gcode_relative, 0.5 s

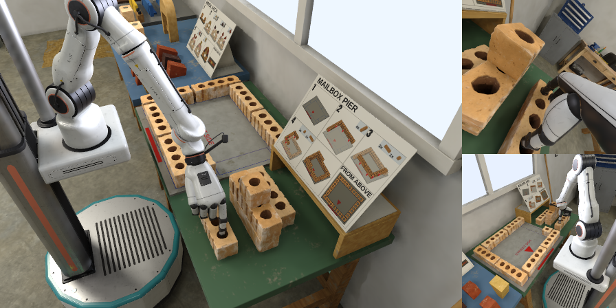R 380 -429 69, -1 0 -100, -1 -100 0, 81, tips 22 -2 177, 22 136 178, 9 64 89, -14 61 79, -31 59 72. Base. Camera 167 -1084 961, 29 68 -67, 92 -40 -1

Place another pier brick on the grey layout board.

G91 G1 X-2.3 Y7.3 Z46.3 A0.0 B0.1 C-1.0 S65.7
